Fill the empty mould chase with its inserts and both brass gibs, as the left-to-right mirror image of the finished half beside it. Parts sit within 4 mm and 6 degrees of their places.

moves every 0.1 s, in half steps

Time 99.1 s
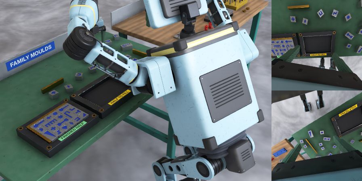C535 R528664634500600501418501442110e590636671 L448682604500600500582500558110e447637528

hold
B500500502
B499499507
B498497513
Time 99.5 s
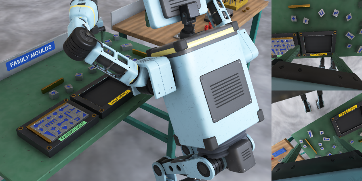C535 R527665634500600501419501441110e590636671 L447682602500600500581500559110e448637527

B497495520
B496494527
B495492533
B494491539
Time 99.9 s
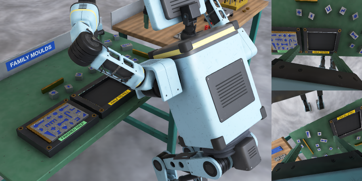C535 R524665630500600501424501436110e584636672 L447682593500600500576500564110e454637517

B493490545
B493489550
B492487555
B492486560
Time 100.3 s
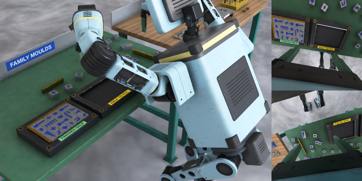C535 R519665620500600501436501423110e572636672 L450682570500600500564500577110e468637499

B491485564
B491484569
B490483572
B490483575
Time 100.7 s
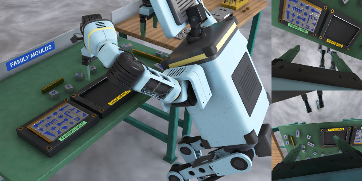C535 R516664608500600501454501411110e557636670 L459682544500600500546500589110e491637479

B489482578
B489481580
B489481582
B489481583
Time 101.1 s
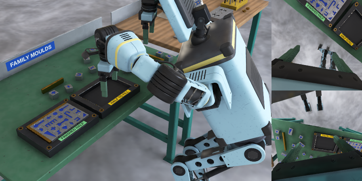C535 R515664592500600501477501403110e540636663 L476682517500600500523500597110e522637461

B489481583
B489481583
B489481582
B489481581
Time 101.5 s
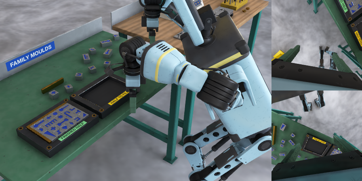C535 R518664577500600501503501400110e524636651 L499682494500600500497500600110e558638452

B489481580
B489482578
B489483575
B490483572
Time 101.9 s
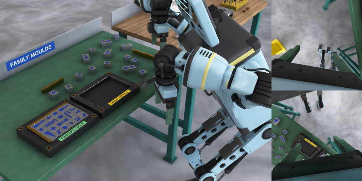C535 R525664564500600501526501404110e513636637 L526682479500600500474500596110e594637452

B491484568
B491485564
B492486559
B492488555
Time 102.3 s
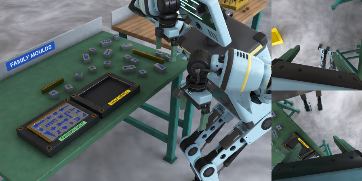C535 R532664555499600501544501410110e506636624 L550682471500600500456500590110e622637459

B493489549
B494490544
B495491538
B495493532
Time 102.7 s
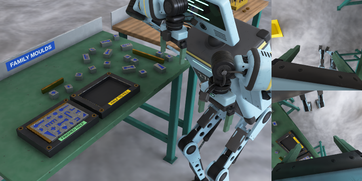C535 R538664550499600500556501417110e503636614 L566682469500600500444500583110e641637466

B496494526
B497496519
B498497513
hold
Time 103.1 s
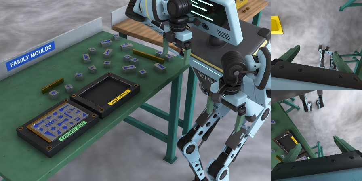C535 R540664548499600500560501420110e502636609 L573682469500600500440500580110e649637471

hold
hold
hold
hold
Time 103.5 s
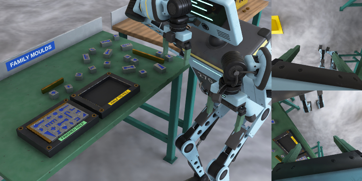C535 R540664548499600500560501420110e502636609 L573682469500600500440500580110e649637471

R488504508500506500500
R471510516500512500460
R451520526500518500460
R435526537500524500460
